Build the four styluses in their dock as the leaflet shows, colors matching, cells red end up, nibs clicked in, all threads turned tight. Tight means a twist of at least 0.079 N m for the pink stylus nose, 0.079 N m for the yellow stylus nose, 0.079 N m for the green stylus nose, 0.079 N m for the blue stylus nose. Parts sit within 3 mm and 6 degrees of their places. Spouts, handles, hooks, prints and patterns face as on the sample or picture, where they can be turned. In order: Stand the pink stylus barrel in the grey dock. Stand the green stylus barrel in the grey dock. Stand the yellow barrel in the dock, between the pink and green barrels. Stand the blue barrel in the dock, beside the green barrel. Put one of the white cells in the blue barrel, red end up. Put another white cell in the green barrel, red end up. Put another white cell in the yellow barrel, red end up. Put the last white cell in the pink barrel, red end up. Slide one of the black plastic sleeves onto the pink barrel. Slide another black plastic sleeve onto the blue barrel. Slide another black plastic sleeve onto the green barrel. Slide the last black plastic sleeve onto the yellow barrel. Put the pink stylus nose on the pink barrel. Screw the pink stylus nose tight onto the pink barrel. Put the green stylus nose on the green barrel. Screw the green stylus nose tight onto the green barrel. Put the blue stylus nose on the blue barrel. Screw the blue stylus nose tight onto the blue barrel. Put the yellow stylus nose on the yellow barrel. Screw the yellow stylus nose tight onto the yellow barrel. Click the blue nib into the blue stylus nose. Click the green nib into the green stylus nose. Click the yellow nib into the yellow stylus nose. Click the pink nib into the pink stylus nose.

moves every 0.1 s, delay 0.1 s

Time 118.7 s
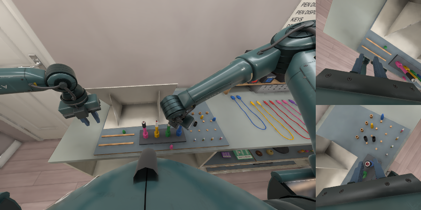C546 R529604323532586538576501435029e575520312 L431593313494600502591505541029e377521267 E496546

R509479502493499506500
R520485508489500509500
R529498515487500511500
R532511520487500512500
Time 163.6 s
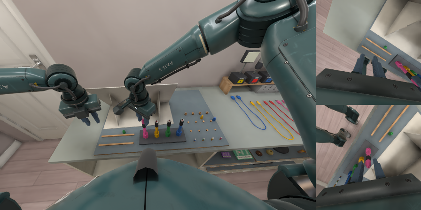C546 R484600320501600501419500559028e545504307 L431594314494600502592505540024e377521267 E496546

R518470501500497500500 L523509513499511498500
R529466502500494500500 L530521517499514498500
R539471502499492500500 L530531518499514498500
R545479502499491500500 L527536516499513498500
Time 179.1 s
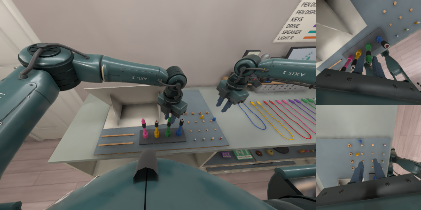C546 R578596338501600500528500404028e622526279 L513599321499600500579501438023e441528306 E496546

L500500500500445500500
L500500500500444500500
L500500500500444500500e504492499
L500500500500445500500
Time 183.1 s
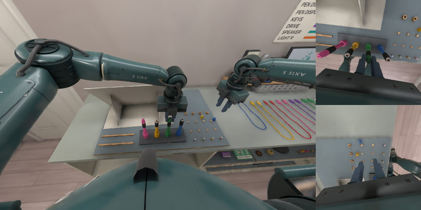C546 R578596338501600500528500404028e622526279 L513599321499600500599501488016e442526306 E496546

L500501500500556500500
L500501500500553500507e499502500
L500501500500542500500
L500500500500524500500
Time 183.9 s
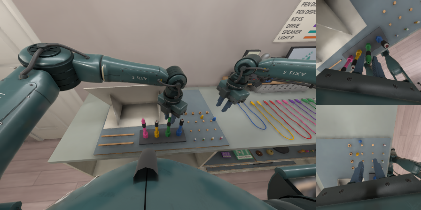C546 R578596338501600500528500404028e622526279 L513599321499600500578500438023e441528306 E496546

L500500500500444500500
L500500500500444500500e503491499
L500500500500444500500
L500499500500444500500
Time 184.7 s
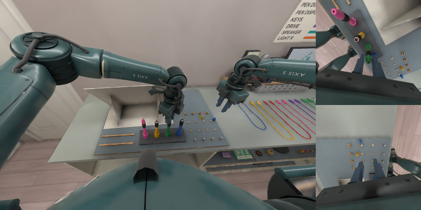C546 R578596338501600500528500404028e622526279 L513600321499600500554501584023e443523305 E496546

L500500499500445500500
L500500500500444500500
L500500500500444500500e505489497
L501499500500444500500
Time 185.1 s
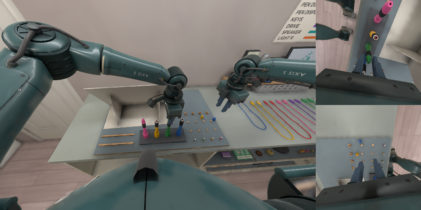C546 R578596338501600500528500404028e622526279 L513600321499600500474500597023e444519304 E496546

L500499500500444500500
L500500500500444500500
L500500500500445500500e507489496
L500500500500444500500
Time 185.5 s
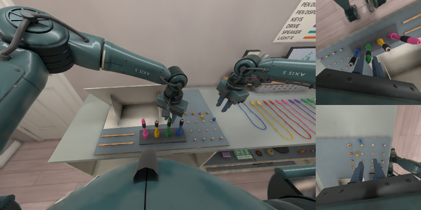C546 R578596338501600500528500404028e622526279 L513599321499600499411499546023e447515303 E496546

L500500500500444500500
L500500500500446500497
L500500500500459500500
L500500500500473500497e506492496
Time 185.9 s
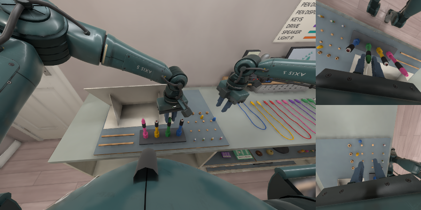C546 R578596338501600500528500404028e622526279 L513599321499600500407499463020e450509301 E496546

L500500500500486500500
L500499500500495500497
L500500500
hold
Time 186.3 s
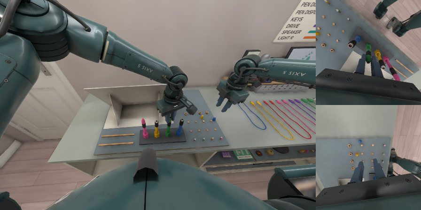C546 R578596338501600500528500404028e622526279 L513599321499600500413499451016e451507300 E496546

L500500500500504500500
L500500500500524500500
L500500500500544500500
L500500500500554500500
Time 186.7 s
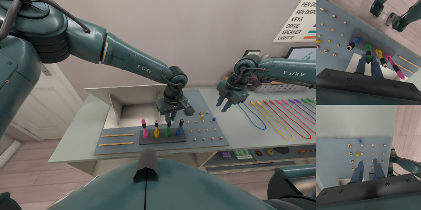C546 R578596338501600500528500404028e622526279 L513599321499600500404499474016e451508300 E496546

L500500500500556500500
L500500500500555500500
L500500500500556500500
L500500500500556500500e495509503
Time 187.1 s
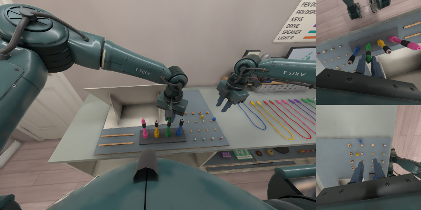C546 R578596338501600500528500404028e622526279 L513599321499600500415499553016e447514303 E496546

L500500500500555500500
L500500500500555500500
L500500500500556499500
L500500500500556499500
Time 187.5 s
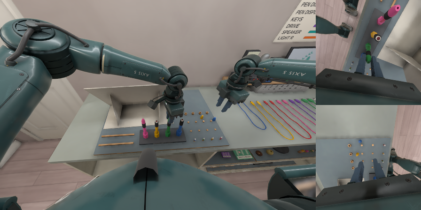C546 R578596338501600500528500404028e622526279 L513599321499600500493500600016e444520304 E496546

L500500500500556500500
L500500500500556500500e498505501
L500500500500556500500
L500501500500556500500
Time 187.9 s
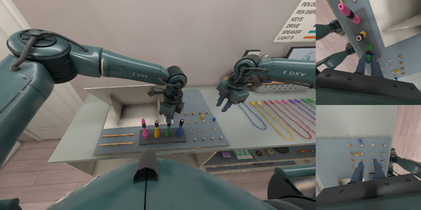C546 R578596338501600500528500404028e622526279 L513599321499600500561500579016e443522305 E496546

L500501500500556500500
L500500500500556500500
L499500500500556500500
L500500500500556500500
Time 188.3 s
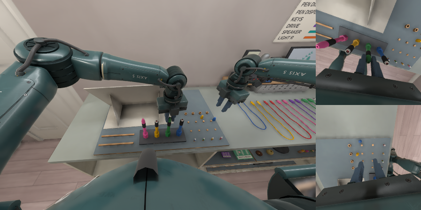C546 R578596338501600500528500404028e622526279 L513599321499600500600501508016e442526306 E496546

L500500500500556500500
L500500500500556500500e499502500
L500500500500554500507
L500500499500542500500
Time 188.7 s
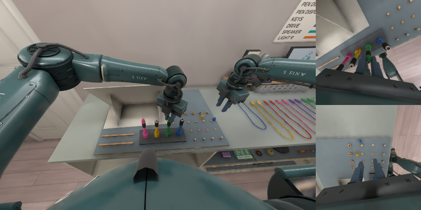C546 R578596338501600500528500404028e622526279 L513599321499600500573500432016e441528306 E496546

L500500500500524500500
L500500500500491500500
L500500500500461500500
L500500500500447500500
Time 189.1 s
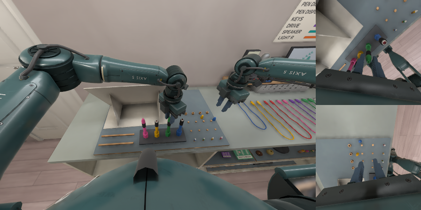C546 R578596338501600500528500404028e622526279 L513599321499600499564500423023e441529306 E496546

L500500500500444501500
L500500500500444501500e503492499
L500500500500444500500
L500500500500444500500
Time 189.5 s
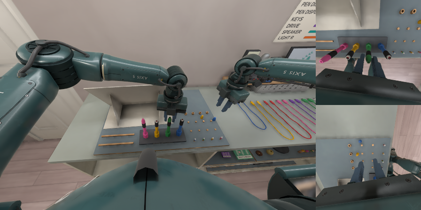C546 R578596338501600500528500404028e622526279 L513599321499600500600501506023e442526306 E496546

L500501500500444500500
L500500500500444500500e501490498
L500500500500444500500
L500500500500443500500
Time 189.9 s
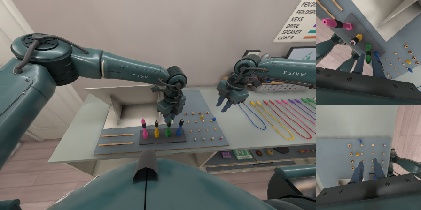C546 R578596338501600500528500404028e622526279 L512599321499600499571501570023e443524305 E496546

L500500500500444500500
L500500499500444500500
L500500500500445500500
L500500500500444500500e505488497
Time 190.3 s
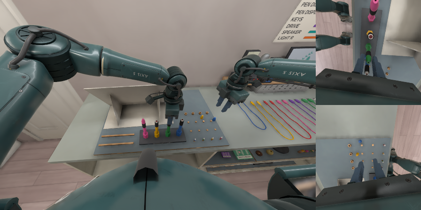C546 R578596338501600500528500404028e622526279 L513599321499600500495500600023e444521305 E496546

L500500500500443500500
L500500500500444500500
L500500500500445500500
L500500500500445500500
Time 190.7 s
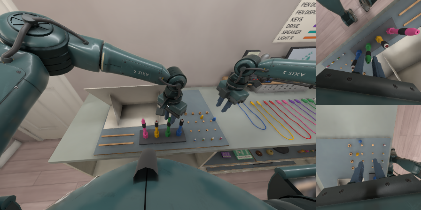C546 R578596338501600500528500404028e622526279 L512600321499600500423500563023e446516304 E496546

L501500500500444500500
L500499500500444500500e509486494
L500500500500446500497
L500500500500458500500
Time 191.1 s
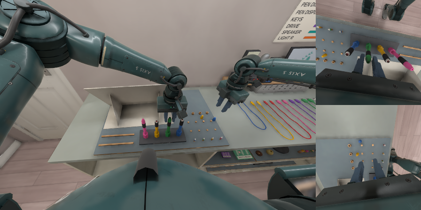C546 R578596338501600500528500404028e622526279 L513599321499600500401499485023e448511302 E496546

L500500500499477500500
L500500500499509500497
L500500500500539500500
L500500500501553500497
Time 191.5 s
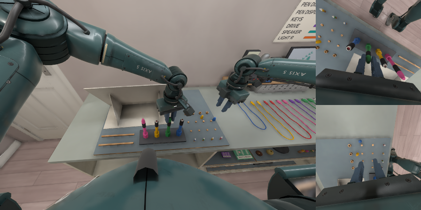C546 R578596338501600500528500404028e622526279 L513599321499600499404499473017e450509301 E496546

L500500500500557500500
L500500500500556500500
L500500500500556500500
L500501500500555500500e496508503
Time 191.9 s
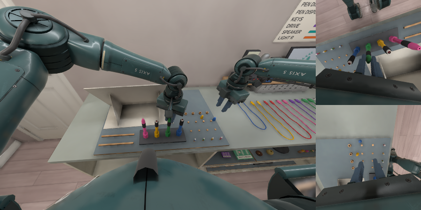C546 R578596338501600500528500404028e622526279 L513599321499600500415499553016e447515303 E496546

L500501500500556500500
L500501500500556500500
L500501500500556499500
L500501500500555499500
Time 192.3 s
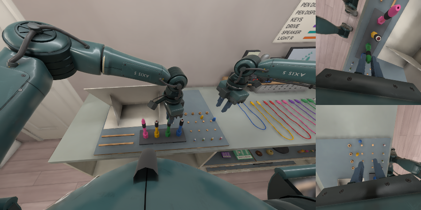C546 R578596338501600500528500404028e622526279 L513600321499600500493500600016e444520305 E496546

L500501500500556500500
L500501500500556500500
L500501500500556500500
L499501500500556500500e498506501
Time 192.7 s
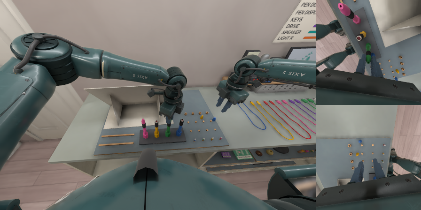C546 R578596338501600500528500404028e622526279 L513600321499600500561501579016e443524305 E496546

L500501500500556500500
L500501500500556500500
L500501500500554500500
L500501500500542500500
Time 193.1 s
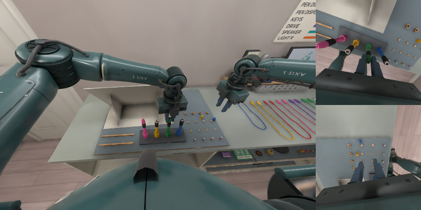C546 R578596338501600500528500404028e622526279 L513600321499600500600501509016e442526306 E496546

L500501500500527500500
L500501500500513500500
hold
hold
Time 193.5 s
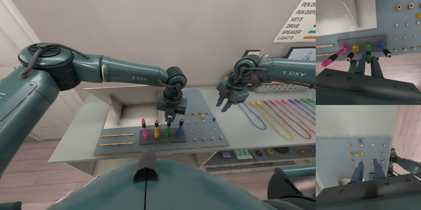C546 R578596338501600500528500404028e622526279 L513600321499600500597501474016e441528306 E496546

L500501500500508500492
L500501500500517500492
L500501500500520500492
L500501500500521500500
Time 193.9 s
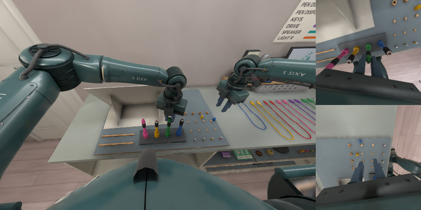C546 R578596338501600500528500404028e622526279 L513600321499600500591501459016e441528306 E496546

L500501500500521500500e501499500
L500501500500521500500
L500501500500521500500
L499501500500520500500
